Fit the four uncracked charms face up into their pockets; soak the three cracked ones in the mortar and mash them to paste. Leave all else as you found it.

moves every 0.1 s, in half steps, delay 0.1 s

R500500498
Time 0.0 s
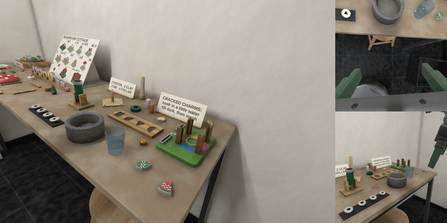C524 R405531324538591515584473452110e337436247

R500500498 B503499503
B510497509
B520493519
B530490529
B539487537
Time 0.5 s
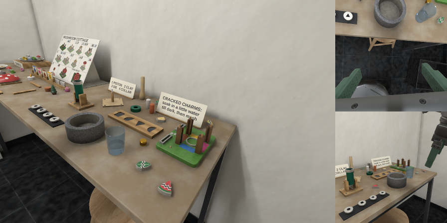C524 R408531329537591517586473457110e344436249

B547486545
B554484551
B560483556
B564481560
B566481563
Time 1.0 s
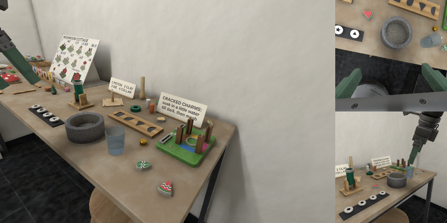C524 R418531348533591523593473474110e370436258

B566481563
B565482562
B562482559
B558483555
B552484549
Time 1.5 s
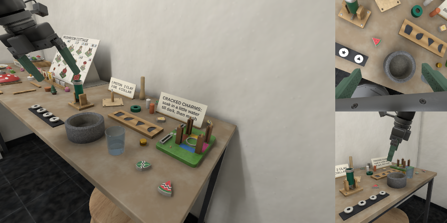C524 R424531373527591530596473495110e398436274

B545486543
B537488535
B528491527
B517494517
B507498508
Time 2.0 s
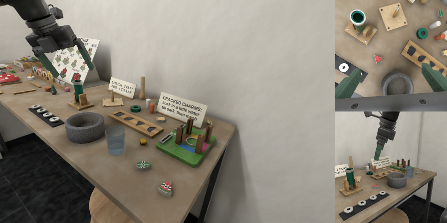C524 R425531386523592533596473507110e411436285

hold
hold
hold
hold
R529500504502518502500
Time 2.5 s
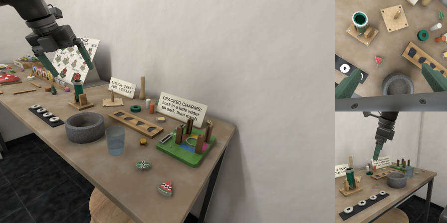C524 R425531386523591533596473507110e411436285

R562502508504536503460
R589506515504552503460
R603508517506562503460
R612514520510566503460
R613514517514566502467
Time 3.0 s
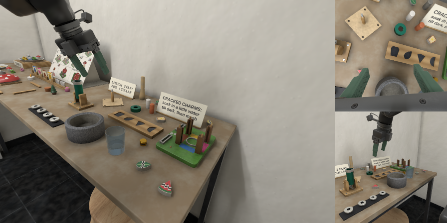C524 R447533390534591524589477461070e413438296

R611514518516566500500
R611516518516566498500
R612518520518566496500
R611518518519566493500
R607524516521564491500
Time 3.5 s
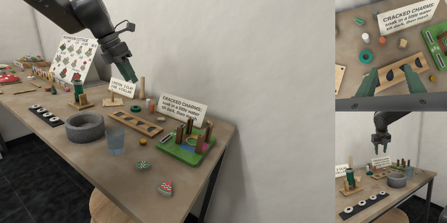C524 R477538395547587513550487414047e421443312

R601532515523562491500
R580540512521554491500
R557540507517542492500
R529524502511524494500
hold
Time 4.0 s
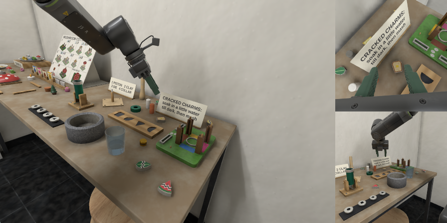C524 R496547398556583505509500400047e429450325

R500498498
hold
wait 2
R498498498
hold
hold
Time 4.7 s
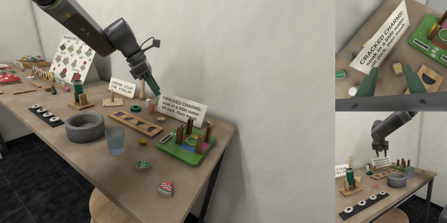C524 R495547398556583505509500400047e429450325

hold
R504526487
R509556479500498500500
R517578480
R522580485
R525578493
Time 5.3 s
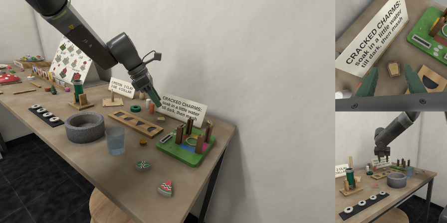C524 R499562395556583505510500400047e433454330

R524568497
R518548500
R510528499
R504512499
hold
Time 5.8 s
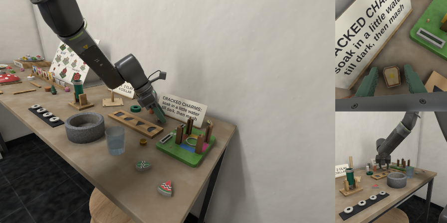C524 R503573395556583506510500400047e438460336

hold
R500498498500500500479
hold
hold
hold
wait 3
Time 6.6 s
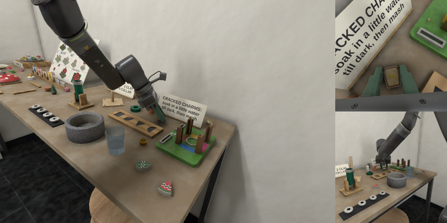C524 R503573395556583505510500400030e438460337

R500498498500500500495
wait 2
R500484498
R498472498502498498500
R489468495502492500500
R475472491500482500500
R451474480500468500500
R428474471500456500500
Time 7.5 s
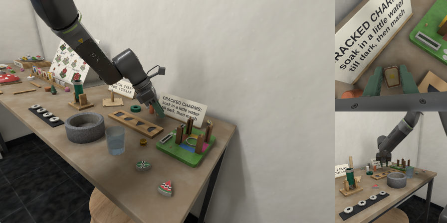C524 R499567394556582511519500402031e434454329

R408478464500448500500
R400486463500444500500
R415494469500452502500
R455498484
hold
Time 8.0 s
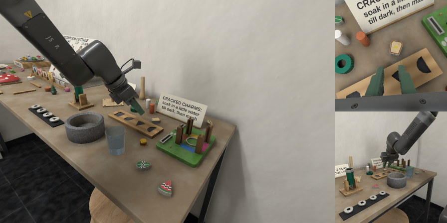C524 R477563385546582533559500419026e427444314

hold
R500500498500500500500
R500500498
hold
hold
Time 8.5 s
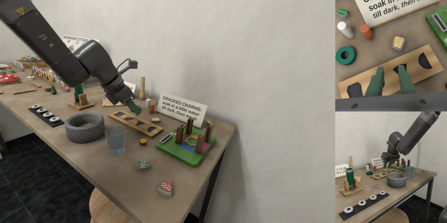C524 R477563385546582533559500419026e427445314

R513490504500510500500
R532480512498526502522
R549476520498542502500
R562476526498554502500
R560492524500554500500
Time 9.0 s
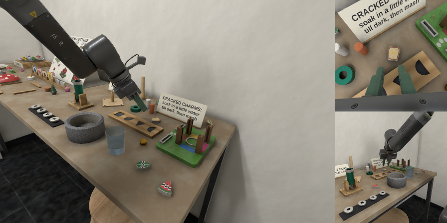C524 R487559390552583519535500406031e428447319

R548514516500546498500
R531520506499532496500
hold
hold
R500496498502500500500
